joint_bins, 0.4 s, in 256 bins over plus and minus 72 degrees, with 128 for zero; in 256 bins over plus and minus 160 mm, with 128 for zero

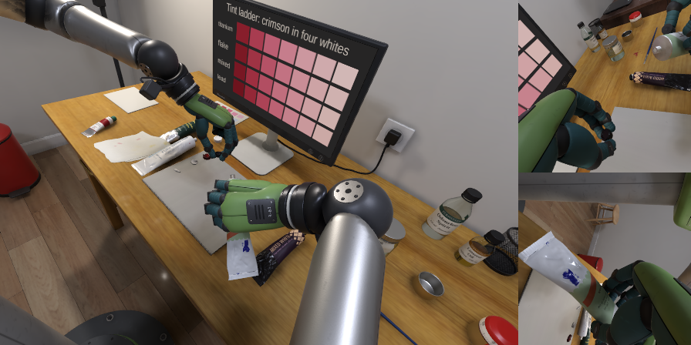R joints 43 29 -49 90 105 -88 -141, 453 -17 175, 17 74 -65, -98 18 -4, 30, tips 13 25 124, 21 71 125, 5 71 125, -12 68 122, -28 69 109. L joints 45 60 -67 119 46 -45 37, 480 158 153, 3 -18 -98, -87 48 -11, 6, tips 14 -37 124, 24 -59 125, 6 -57 124, -10 -43 56, -22 -42 51. Camera 324 -261 520, 41 61 -68, 89 -44 13

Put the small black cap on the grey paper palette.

126 128 128 127 128 129 127 42 128 128 128 128 128 128 128 128 128 128 128 128 128 128 128 121 124 123 118 113 129 124 0 128 128 128 128 128 128 128 128 128 128 128 128 128 128 128
